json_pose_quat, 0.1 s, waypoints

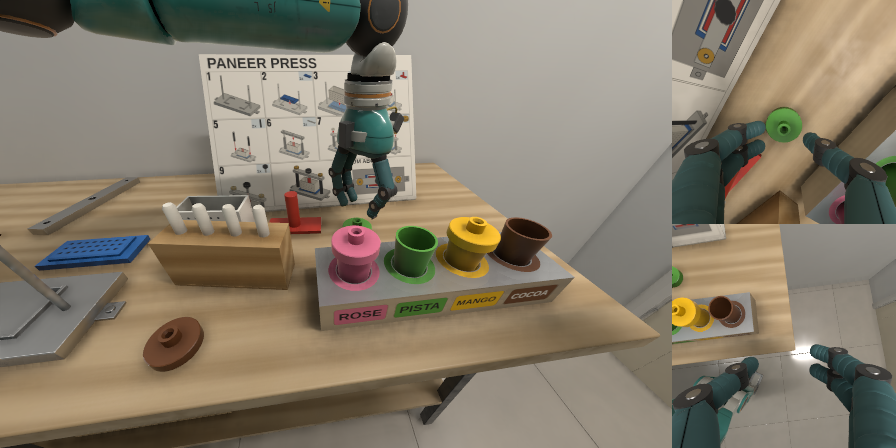R 431 -251 175, 31 14 -94, 41 -91 0, 56, tips 0 -37 145, 12 36 147, -12 36 146. L 514 110 61, 1 0 -100, -50 -87 -1, 41, tips 0 29 145, 12 -28 146, -12 -28 147. Base. Head 21 36. Camera 190 31 255, 76 29 -59, 35 -94 0
{"right": {"position": [0.431, -0.251, 0.175], "rotation": [0.036, -0.963, -0.204, -0.171], "gripper": 0.056, "thumb": [0.000, -0.037, 0.145], "index": [0.012, 0.036, 0.147], "middle": [-0.012, 0.036, 0.146]}, "left": {"position": [0.514, 0.110, 0.061], "rotation": [0.002, -0.967, 0.256, -0.007], "gripper": 0.041, "thumb": [0.000, 0.029, 0.145], "index": [0.012, -0.028, 0.146], "middle": [-0.012, -0.028, 0.147]}, "base": [0.000, 0.000, 0.000], "head": [0.362, 0.629]}

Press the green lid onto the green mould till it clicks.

{"right": {"position": [0.431, -0.250, 0.174], "rotation": [0.035, -0.963, -0.208, -0.171], "index": [0.012, 0.037, 0.147], "middle": [-0.012, 0.035, 0.146]}, "left": {"position": [0.514, 0.110, 0.059], "rotation": [0.003, -0.967, 0.256, -0.008], "gripper": 0.035, "thumb": [0.000, 0.025, 0.145], "index": [0.012, -0.024, 0.146], "middle": [-0.012, -0.023, 0.147]}, "head": [0.348, 0.622]}
